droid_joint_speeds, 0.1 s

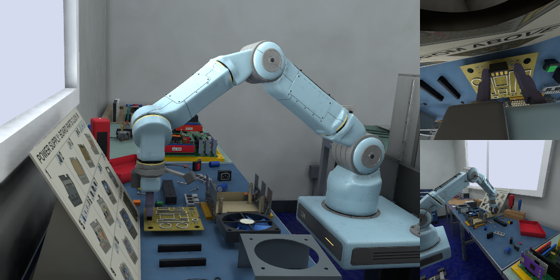R joints -8 49 13 76 -29 65 5, 657 158 42, 0 0 -100, 0 -100 0, 38. Torso joints 457. Base. Camera 693 1067 411, -18 -96 -21, -98 17 6

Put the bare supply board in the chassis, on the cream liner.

[0.00, 0.00, 0.00, 0.00, 0.00, 0.00, 0.00, 1.00, 0.000, 0.000, 0.000, 0.00]
